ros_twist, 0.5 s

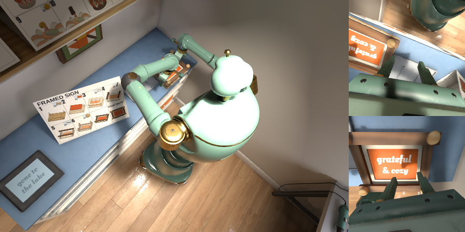R 510 -245 869, 0 -1 -100, 42 -91 1, 53. L 412 -49 900, 1 -1 -100, -38 92 -1, 61. Base. Camera -12 515 1986, 16 -40 -90, -58 -78 24

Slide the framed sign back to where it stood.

right_twist: {linear: {x: -0.097, y: 0.044, z: 0.000}, angular: {x: 0.01, y: 0.01, z: 1.95}}
right_gripper: {position: 0.053}
left_twist: {linear: {x: -0.001, y: 0.060, z: 0.033}, angular: {x: 0.00, y: 0.02, z: 2.00}}
left_gripper: {position: 0.069}
cmd_vel: {linear: {x: 0.000, y: 0.000}, angular: {z: 0.000}}
